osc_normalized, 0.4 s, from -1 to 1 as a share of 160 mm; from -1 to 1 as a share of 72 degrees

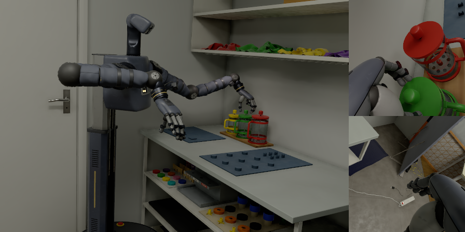R 400 -441 240, 0 0 -100, 87 -50 0, 96, tips 15 -12 123, 21 106 124, 4 106 125, -13 107 122, -28 104 102. L 593 604 189, 0 0 -100, -98 21 0, 54, tips 16 -11 124, 25 -81 125, 7 -81 125, -10 -41 60, -21 -40 55. Base. Camera 772 -1750 565, -26 95 -19, 96 28 5

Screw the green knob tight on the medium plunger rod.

[0.000, 0.000, 0.000, 0.000, 0.000, 0.000, -1.00, 0.000, 0.000, 0.000, 0.000, 0.000, 0.000, 0.000, 0.000, 0.000, 0.000, 0.000, 0.000, 0.000, 0.000, 0.000, -0.098, -0.089, 0.259, 0.000, 0.000, 0.000, -0.26, 0.000, 0.000, 0.000, 0.000, 0.000, 0.000, 0.000, 0.000, 0.000, 0.001, 0.002, 0.032, 0.000, 0.001, 0.007, 0.000, 0.000, 0.000]
